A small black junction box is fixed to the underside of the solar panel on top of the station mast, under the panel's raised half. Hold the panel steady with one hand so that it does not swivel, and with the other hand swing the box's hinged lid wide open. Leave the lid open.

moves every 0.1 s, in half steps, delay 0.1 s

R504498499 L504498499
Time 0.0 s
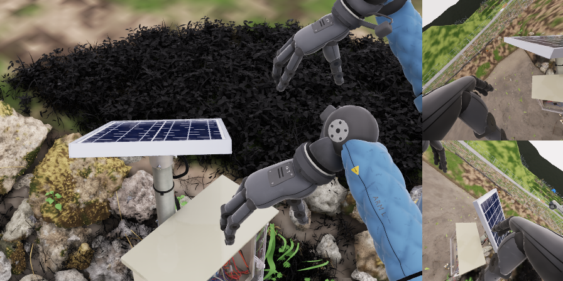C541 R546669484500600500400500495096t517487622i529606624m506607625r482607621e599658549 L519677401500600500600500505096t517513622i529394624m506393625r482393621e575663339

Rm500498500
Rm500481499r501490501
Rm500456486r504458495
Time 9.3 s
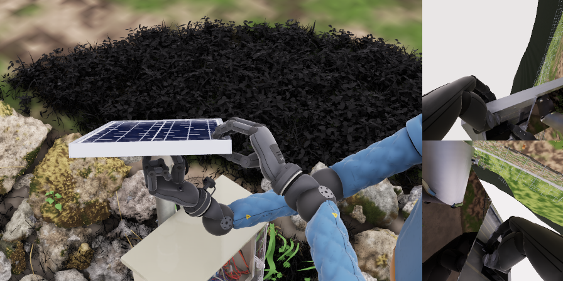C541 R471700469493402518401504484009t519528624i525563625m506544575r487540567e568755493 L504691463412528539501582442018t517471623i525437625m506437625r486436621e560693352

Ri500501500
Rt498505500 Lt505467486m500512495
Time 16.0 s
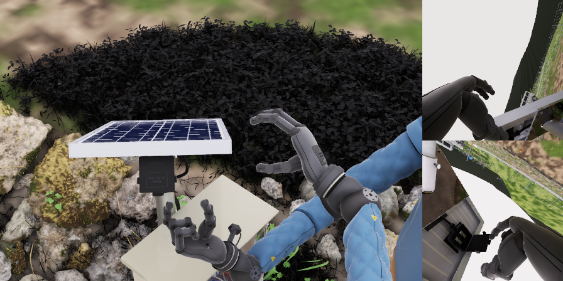C541 R485717443493401509401506485033t516512623i527580625m506544575r487540566e572760487 L522687458412528539501582442078t517500624i528407625m506406625r483406621e562688347

hold
L504498500
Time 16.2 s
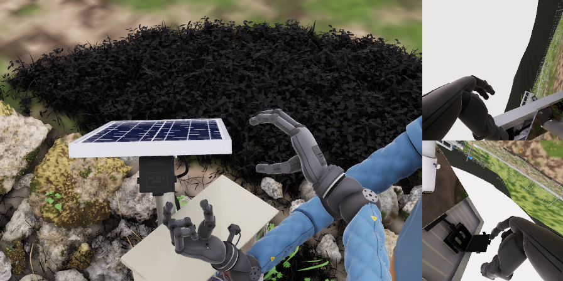C541 R485717443493401509401506485033t517512623i527580625m506544575r487540566e572760487 L522687458412528539501582442078t517500624i528407625m506406625r483406621e562688347

hold
hold
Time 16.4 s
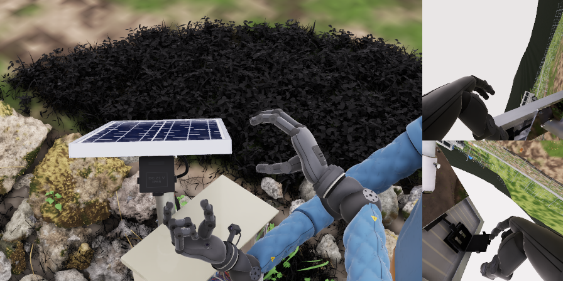C541 R485717443493401509401506485033t517512623i527580625m506544575r487540566e572760487 L523687458412528539501582442078t517500624i528407625m506406625r483406621e562688347

hold
hold
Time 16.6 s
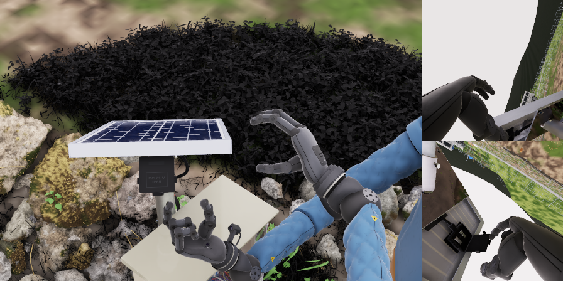C541 R485717443493401509401506485033t517512623i527580625m506544575r487540566e572760487 L522687458412528539501582442078t517500624i528407625m506406625r483406621e562688347

hold
hold
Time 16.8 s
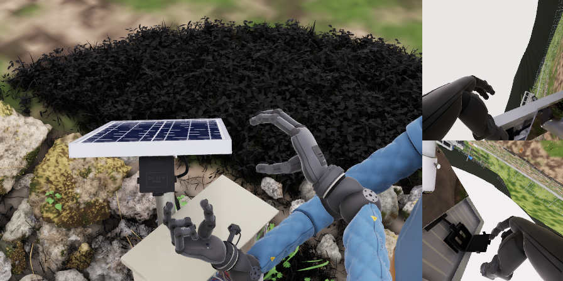C541 R485717443493401509401506485033t517512623i527580625m506544575r487540566e572760487 L522687458412528539501582442078t517500624i528407625m506406625r483406621e562688347

done
